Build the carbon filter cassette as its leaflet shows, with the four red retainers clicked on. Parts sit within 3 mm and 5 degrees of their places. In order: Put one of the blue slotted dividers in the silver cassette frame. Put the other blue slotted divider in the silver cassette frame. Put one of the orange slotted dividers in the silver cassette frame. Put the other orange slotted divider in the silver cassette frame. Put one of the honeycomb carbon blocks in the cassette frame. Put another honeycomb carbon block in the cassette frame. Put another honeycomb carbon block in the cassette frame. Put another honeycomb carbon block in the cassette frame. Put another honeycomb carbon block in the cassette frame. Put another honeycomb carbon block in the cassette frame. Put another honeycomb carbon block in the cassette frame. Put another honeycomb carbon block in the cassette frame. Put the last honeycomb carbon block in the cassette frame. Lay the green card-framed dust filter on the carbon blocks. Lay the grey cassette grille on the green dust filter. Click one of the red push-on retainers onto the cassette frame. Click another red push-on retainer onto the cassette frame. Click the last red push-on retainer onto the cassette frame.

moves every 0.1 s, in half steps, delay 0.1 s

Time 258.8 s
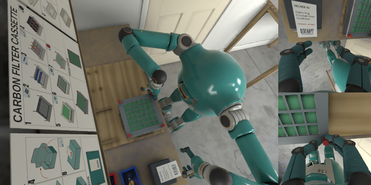C565 R547730352504600506469496595012t500485644i512511645m488518647e503675411 L577705258485594531473466590067t500543645i512459647m488459646e655675226

Rt500496501i500505501
R500500500t500498501
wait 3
Rt500498501
R500498500
R500492500
R500482500497500501500
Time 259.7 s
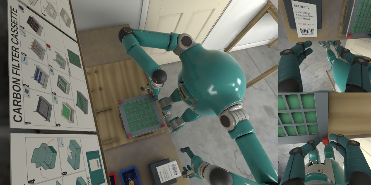C565 R547730352504600506469496595025t500479645i512520646m488520647e503675412 L577705258485594531473466590067t500543645i512459647m488459646e655675226

R502472501495500502500t500501500
R504472502492500503500
R504482502492500503500
R501492503
hold
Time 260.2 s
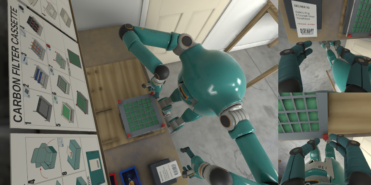C565 R548724352502600501469500595024t500479646i512520646m488520647e504671414 L577705258485594531473466590067t500543645i512459647m488459646e655675226

hold
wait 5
Rt500506500i500495500m500494500
hold
Rt500506500i500495500m500494500
Rt500506499i500495500m500494499
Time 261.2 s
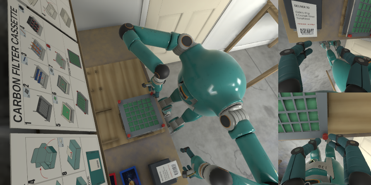C565 R547724352502600500469500595017t500483646i512517646m488517647e504671414 L577705258485594531473466590067t500543645i512459647m488459646e655675226

Rt500506500i500495500m500494500
Rt500505500i500495500m500494500
Rt500505500i500495500m500495500
Rt500505500i500495500m500494500
Ri500495500
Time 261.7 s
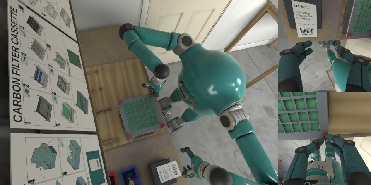C565 R547724352502600500469500595001t500491646i512510647m488509647e504671414 L577705258485594531473466590067t500543645i512459647m488459646e655675226

Rt500501500i500498500m500499500
Rt500508496i500494497m500493497
Rt500518490i500486493m500485492
Rt500527482i500479488m500477487
Rt500521487i500484492m500482491
